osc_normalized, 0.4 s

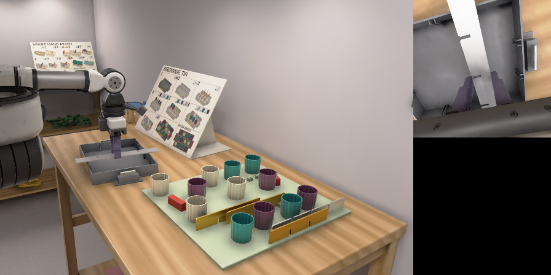R 553 356 62, 0 1 -100, -13 -99 -1, 31. Base. Camera 218 -647 467, 53 79 -32, 84 -55 3

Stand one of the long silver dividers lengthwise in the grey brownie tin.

[0.008, -0.014, -0.055, 0.000, 0.000, 0.000, 0.54, 0.000, 0.000, 0.000]
